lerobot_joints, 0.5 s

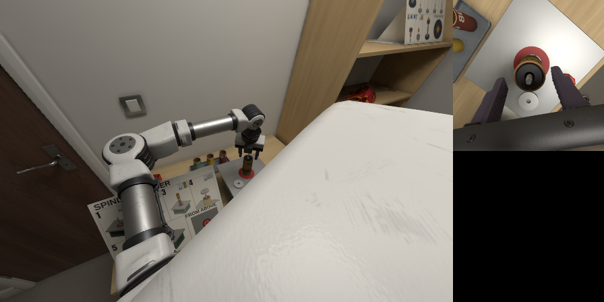R joints 12 101 87 102 90 82 -53, 488 -495 247, 11 -21 -97, -88 -47 0, 59. Torso joints 685. Base. Camera 226 -62 704, 51 -56 -66, -74 -67 0
{"j1.pos": 11.5, "j2.pos": 100.6, "j3.pos": 87.0, "j4.pos": 102.2, "j5.pos": 89.7, "j6.pos": 82.0, "j7.pos": -52.6, "grip.pos": 54, "t1.pos": 684.7, "forward.pos": 0.0, "left.pos": 0.0, "turn_left.pos": 0.0}

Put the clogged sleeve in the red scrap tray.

{"j1.pos": 12.4, "j2.pos": 97.6, "j3.pos": 90.8, "j4.pos": 101.6, "j5.pos": 92.6, "j6.pos": 79.3, "j7.pos": -51.7, "grip.pos": 54, "t1.pos": 684.8, "forward.pos": 0.0, "left.pos": -0.1, "turn_left.pos": 0.0}
